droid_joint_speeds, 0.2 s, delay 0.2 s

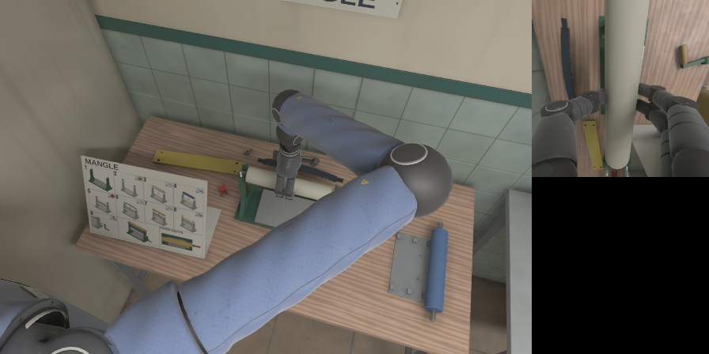R joints 98 42 -123 99 -63 1 -38, 767 -312 989, 0 -1 -100, -100 -5 0, 45, tips 0 -33 176, 15 34 178, -15 34 178. Torso joints 899. Base. Camera 104 -502 2125, 49 20 -85, 34 -94 -2

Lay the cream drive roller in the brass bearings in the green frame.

[-0.16, -0.03, -0.01, -0.10, 0.10, -0.08, -0.05, 0.80, 0.000, 0.000, 0.000, 0.000, 0.000, 0.000, 0.000, 0.000, 0.000, 0.000, 0.000, 0.000, 0.00]
